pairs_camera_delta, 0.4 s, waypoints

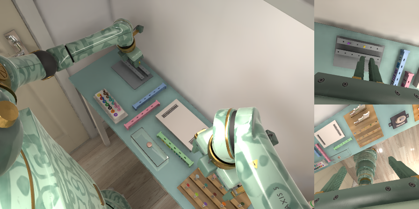R 122 149 568, -1 50 86, 48 76 -44, 110. L -95 -177 1088, 15 38 91, 67 64 -38, 12. Base. Camera 932, 1 -50 -87

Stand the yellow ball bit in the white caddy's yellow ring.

R: position x=+0 y=+0 z=+0 rotation rx=+0.0 ry=-0.1 rz=+0.0 | L: position x=+16 y=-23 z=+21 rotation rx=+0.7 ry=-0.3 rz=-0.4 | base forward=+0 left=+0 turn_left=+0.0
